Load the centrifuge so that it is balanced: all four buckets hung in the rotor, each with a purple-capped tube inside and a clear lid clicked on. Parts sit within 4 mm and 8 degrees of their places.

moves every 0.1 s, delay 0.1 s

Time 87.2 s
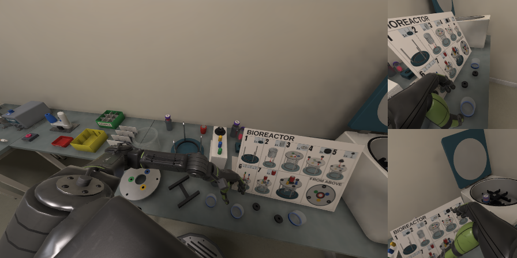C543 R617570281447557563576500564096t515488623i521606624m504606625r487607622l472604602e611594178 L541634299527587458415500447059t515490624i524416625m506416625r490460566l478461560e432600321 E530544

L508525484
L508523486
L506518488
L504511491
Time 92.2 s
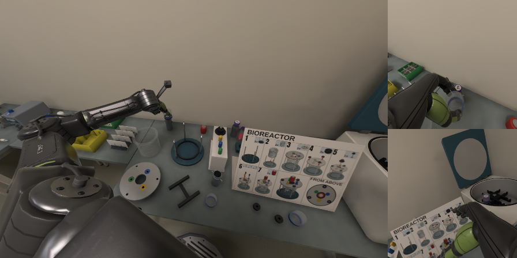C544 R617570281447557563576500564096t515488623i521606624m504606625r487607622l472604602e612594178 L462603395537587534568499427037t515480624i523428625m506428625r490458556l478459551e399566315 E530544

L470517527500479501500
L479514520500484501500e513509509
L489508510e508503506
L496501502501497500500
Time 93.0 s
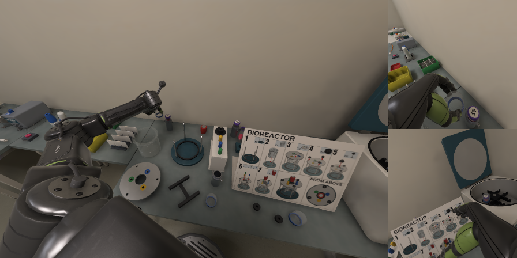C544 R617570281447557563576500564096t515488623i521606624m504606625r487607622l472604602e612594178 L447611409523586544589500453037t515480624i523428625m506428625r490458556l478459551e405572320 E530544

L501499499
hold
hold
hold
L508499504
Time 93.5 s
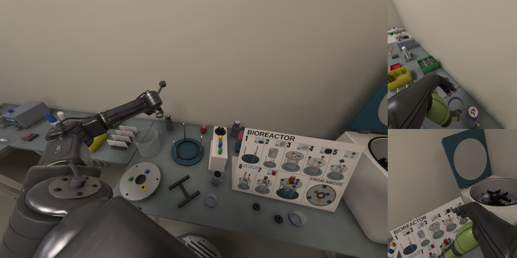C544 R617570281447557563576500564096t515488623i521606624m504606625r487607622l472604602e612594178 L447611409523586544588500453037t515480624i523428625m506428625r490458556l478459551e406572320 E530544

L516501510
L520503513
L519504513
L515508510t500478495i500512498r500499499l500499500
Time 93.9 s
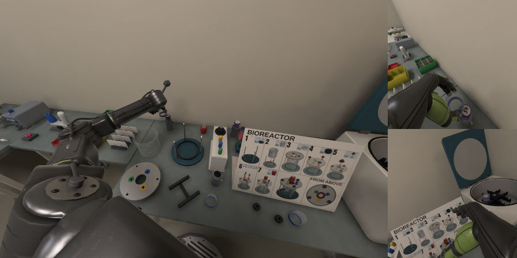C544 R617570281447557563576500564096t515488623i521606624m504606625r487607622l472604602e612594178 L453612412523587544588500453037t515480624i523428625m506428625r490458556l478459551e412576323 E530544

L511513506
L505515503
L501515501
R499499499 L499515500
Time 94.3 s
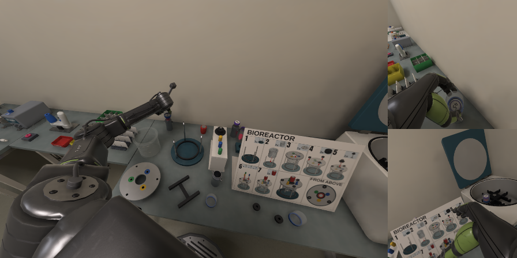C544 R617570281447557563576500564096t515488623i521606624m504606625r487607622l472604602e612594178 L457617416523587544588500453037t513480624i525428626m506428625r490457556l478458551e417580326 E530544

L499515500t503478495i498511497
L499514499
L500513499
L500508499
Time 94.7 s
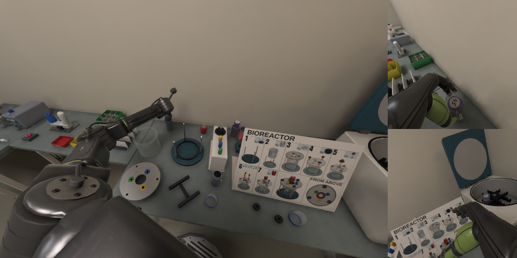C544 R617570281447557563576500564096t515488623i521606624m504606625r487607622l472604602e612594178 L457624416523586544588500453037t513480624i524429625m506428625r490457556l478458551e418582325 E530544

L500502499t504478495
hold
hold
L500497500499500500500
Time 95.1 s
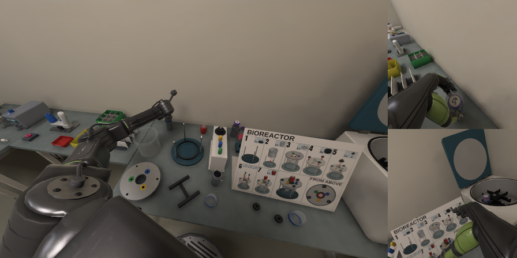C543 R617570281447557563576500564096t515488623i521606624m504606625r487607622l472604602e612594179 L457626416523586545588500453037t514480624i524428625m506428625r490457556l478458551e419583325 E530544

L500494500
L500494502
L499496501
L499500500
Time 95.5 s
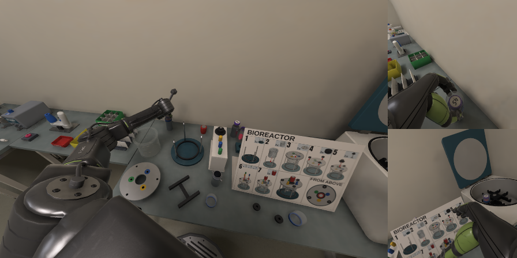C544 R617570281447557563576500564096t515488623i521606624m504606625r487607622l472604602e612594178 L457625417523587544588500453037t514481624i524428625m506428625r490457556l478458551e419582325 E530544

L499504499
L499506499
L499505499
hold
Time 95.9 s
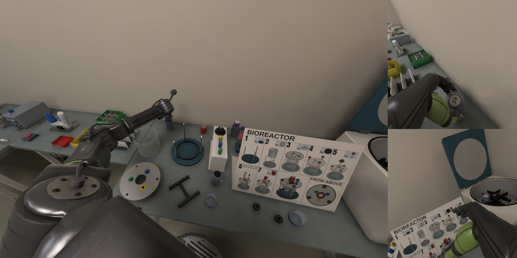C544 R617570281447557563576500564096t515488623i521606624m504606625r487607622l472604602e612594178 L457626417523587544588500453037t515481624i524428625m506429625r490457556l478458551e419583325 E530544

L500504500
hold
hold
L499498500
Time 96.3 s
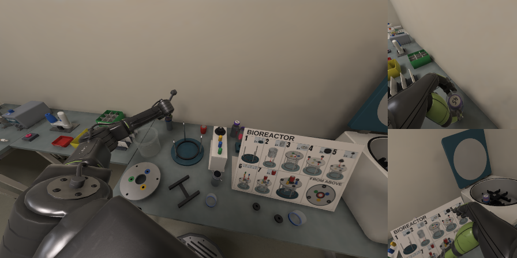C543 R617570281447557563576500564096t515488623i521606624m504606625r487607622l472604602e612594179 L457626417523587544589500453037t515481624i524428625m506429625r490457556l478458551e419583326 E530544

L499494500
L499494501
L499496501
L499500500e500497501
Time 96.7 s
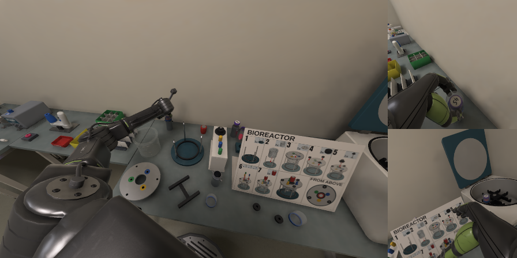C544 R617570281447557562576500564096t515488623i521606624m504606625r487607622l472604602e612594178 L457625417523587544588500453037t515481624i524428625m506429625r490457556l478458551e419583325 E530544

L499503499
L499505499
L500505499
L500504499
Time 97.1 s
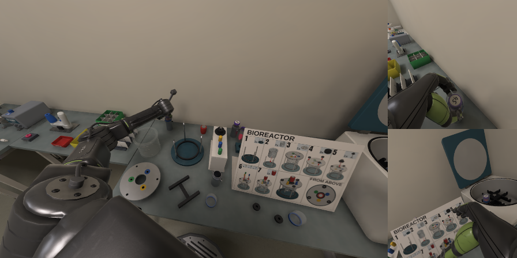C544 R617570281447557563576500564096t515488623i521606624m504606625r487607622l472604602e612594178 L457626418523587544588500453037t515481624i524428625m506429625r490457556l478458551e419582326 E530544

hold
hold
hold
L499499499
L499494499
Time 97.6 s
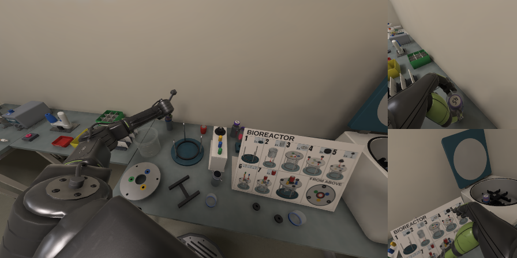C543 R617570281447557563576500564096t515488623i521606624m504606625r487607622l472604602e612594179 L457626418523587544588500453037t515481624i524428625m506429625r490457556l478458551e419582326 E530544

L499494501
L499496502
L499500500
L500503499
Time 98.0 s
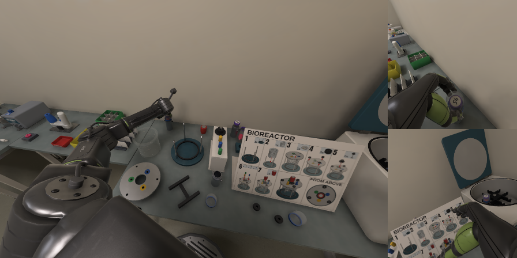C544 R617570281447557563576500564096t515488623i521606624m504606625r487607622l472604602e612594178 L457625418523587544589500453037t515481624i524428625m506429625r490457556l478458551e419582325 E530544

L500506499
L500506499
hold
hold
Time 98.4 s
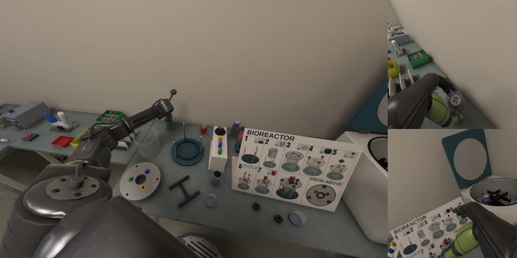C544 R617570281447557563576500564096t515488623i521606624m504606625r487607622l472604602e612594178 L457626418524587544588500453037t515481624i524428625m506429625r490457556l478458551e419583326 E530544

Lt500478495
hold
Lt500474493i498513497m500511497
L498507500t501469491i498516496m500513496
L498510500t501468491
L499512499
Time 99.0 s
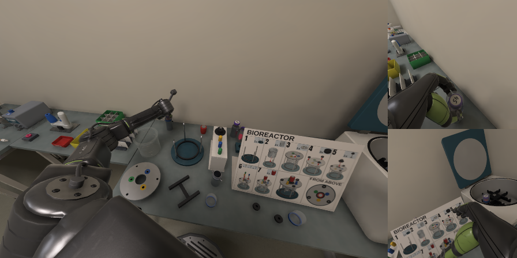C543 R617570281447557563576500564096t515488623i521606624m504606625r487607622l472604602e612594179 L457627418524586545588500453037t515481624i524428625m506429625r490457556l478458551e420583326 E530544

L499515499m500514496
L499518500
L498520501t502468490
L499521501
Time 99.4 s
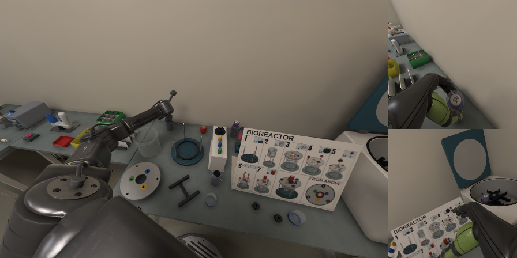C543 R617570281447557563576500564096t515488623i521606624m504606625r487607622l472604602e611594180 L457627419524586546588500453036t516481624i525429625m507429624r490457556l478458551e419583327 E530544

L499522500
hold
hold
hold
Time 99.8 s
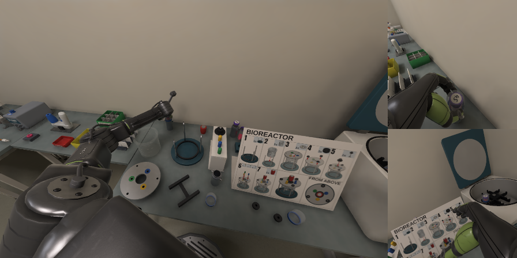C543 R616570282447557563576500564096t515488623i521606624m504606625r487607622l472604602e611594180 L456628420524585546588500453036t519481624i525429625m507430624r490457556l478458551e419584327 E530544

hold
hold
L500505500t498470492i497515497m499512497
L500489500496501501500t498473493i498513497m499510497
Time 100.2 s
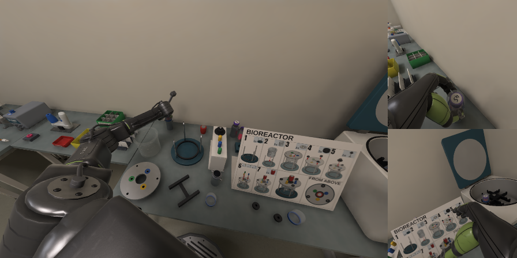C543 R616570282447557563576500564096t515488623i521606624m504606625r487607622l472604602e611594180 L456628420524585547588501453036t520481624i525429625m507430624r490457556l478458551e419584327 E530544

L499470504498505501500t498475494i498512497m499509497
L499452505500510500500t501478495
L500444503501517499500t503479495i498511497
L500442503501522499500t504479496m500509498
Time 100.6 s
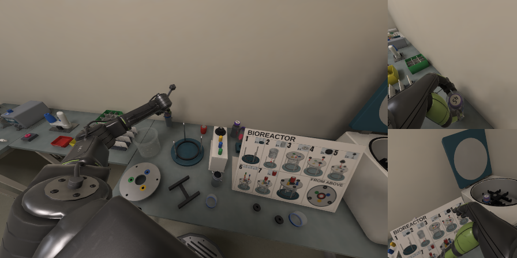C544 R617570281447558562576500564096t515488623i521606624m504606625r487607622l472604602e612594177 L457620418525587542586500449037t515481624i524428625m506429625r490457556l478458551e417579325 E530544

L500443504501523500500t504480496i499510498e486475500
L500445504500522500500i499510498m500508498e490478500
L500447502500521500500e494481501
L499446499501522500500t501481496e495482501
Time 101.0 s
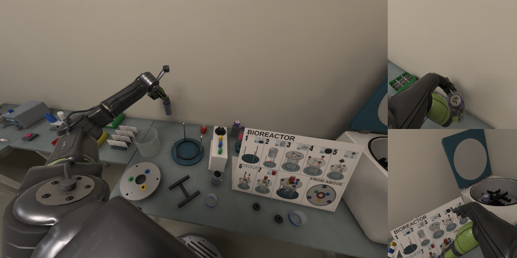C544 R617570281447557563576500564096t515488623i521606624m504606625r487607622l472604602e612594178 L458594421538587531563499423037t518481625i524428625m506429625r490457556l478458551e411569325 E530544

L496449494501522500500e495483500
L492453487501521500500t502481496e492484497
L487462477501520500500
L482472469500518500500
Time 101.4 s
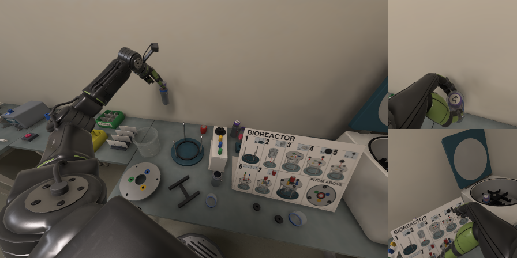C544 R617570281447557563576500564096t515488623i521606624m504606625r487607622l472604602e612594178 L457575419546587519539499408037t518481625i524428625m506429625r490457556l478458551e408562324 E530544

L482483470500513500500
L486492476500508499500
L493498486500505500500
L498499494500502500500
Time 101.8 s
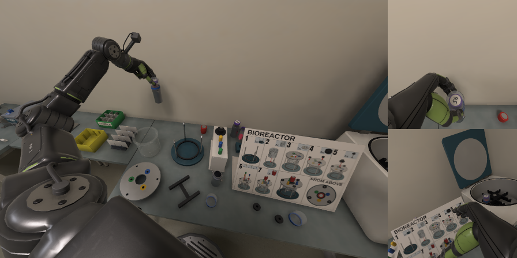C544 R617570281447557563576500564096t515488623i521606624m504606625r487607622l472604602e612594178 L450565407549587508516500401037t518481625i524428625m506429625r490457556l478458551e399557317 E530544

hold
hold
L500498499
hold
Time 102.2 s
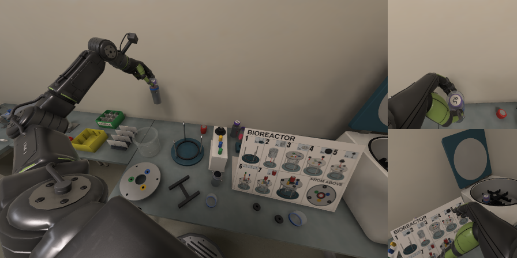C544 R617570281447557562576500564096t515488623i521606624m504606625r487607622l472604602e612594178 L449565405549587507515500401037t518481625i524428625m506429625r490457556l478458551e398557315 E530544

B501499499
B503493492
B507484482
B512475471
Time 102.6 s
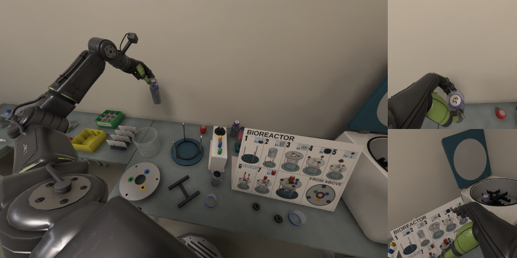C544 R617570281447558562576500564096t515488623i521606624m504606625r487607622l472604602e613594178 L449566406550586507515500401037t518481625i524428625m506429625r490457556l478458551e399557315 E530544

B516466461
B519458452
B522451445
B524446439
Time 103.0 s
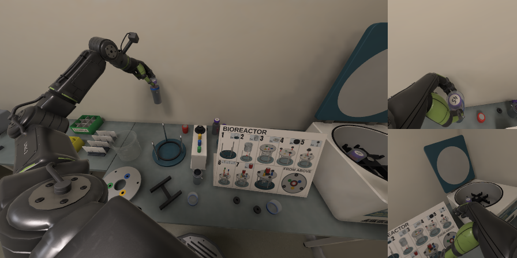C544 R618570280447558563577500564096t515488623i521606624m504606625r487607622l472604602e613594178 L450565405550587507515500401037t518481625i524428625m506429625r490457556l478458551e399557315 E530544

B525441434
Lt503482496m500508497 B526439430
B526438429
B526438430
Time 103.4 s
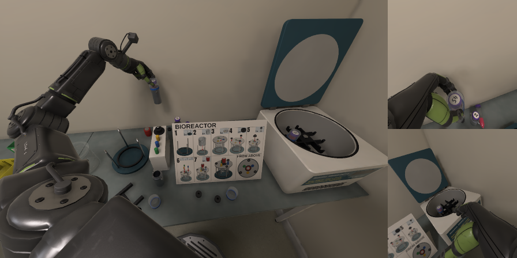C544 R617570281447558563576500564096t515488623i521606624m504606625r487607622l472604602e612594177 L450566405550587507515499401037t518481625i524428625m506429625r490457556l478458551e398557315 E530544

B525439432
B524442435
B523447440
B521454447
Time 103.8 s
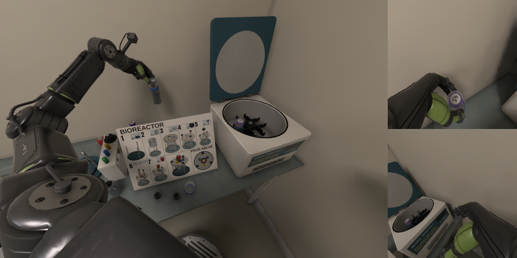C544 R616570281447557563576500564096t515488623i521606624m504606625r487607622l472604602e611594177 L449565405549587507515500401037t520481625i524428625m506430625r490457556l478458551e397556315 E530544

B517461455
B514469464
Lt500481496 B511478474
B507487485
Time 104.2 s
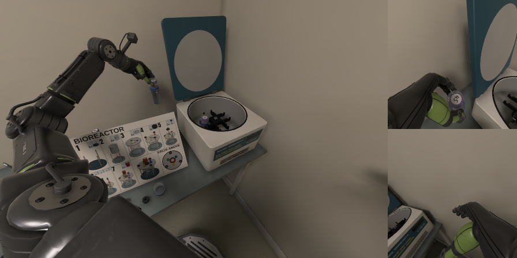C544 R616570281447557563576500564096t515488623i521606624m504606625r487607622l472604602e610594178 L449565405549587507515500401037t520481625i524428625m506430625r490457556l478458551e396556315 E530544

hold
hold
hold
hold
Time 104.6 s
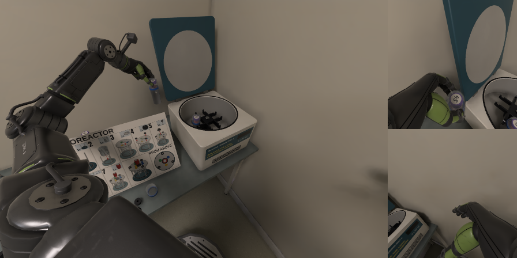C544 R616570281447557562576500565096t515488623i521606624m504606625r487607622l472604602e611594178 L449565405549587507515500401037t519481625i524428625m506430625r490457556l478458551e397556315 E530544

hold
hold
hold
hold
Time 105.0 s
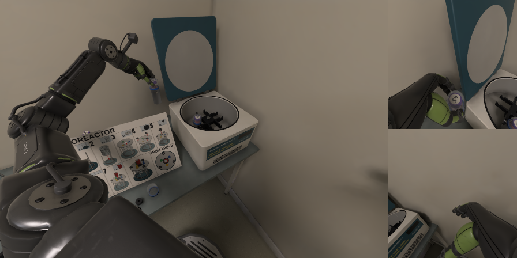C544 R617570281447557562576500564096t515488623i521606624m504606625r487607622l472604602e612594178 L449565406549587507515500401037t519481625i524428625m506430625r490457556l478458551e398557316 E530544

hold
hold
hold
hold
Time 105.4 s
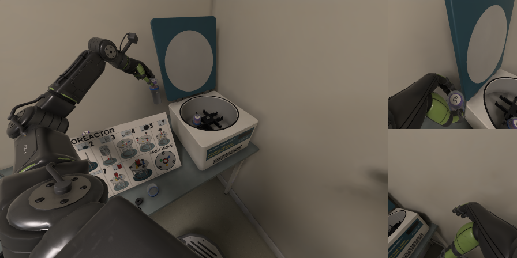C544 R617570281447557563576500564096t515488623i521606624m504606625r487607622l472604602e612594178 L449565405549587507515500401037t519481625i524428625m506430625r490457556l478458551e398557316 E530544

L518497493
L536496487
L552496487
L560496492500499500500
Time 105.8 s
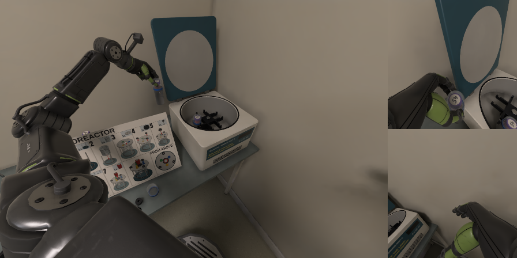C544 R617570281447557562576500564096t515488623i521606624m504606625r487607622l472604602e612594178 L454565404550587507515500401037t519481625i524428625m506430625r490457556l478458551e400558317 E530544

L563496500500498500500
L564497506500497500500
L563501510500497500500
L562504511500497500500
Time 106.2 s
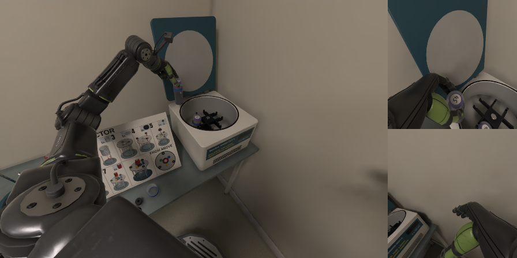C544 R617570281447557563576500564096t515488623i521606624m504606625r487607622l472604602e612594178 L479565403549587508517500401037t519481625i524428625m506430625r490457556l478458551e416563330 E530544

L560508511e549501519
L559511511501498500500
L559514511501497500500
L560516510501497499500
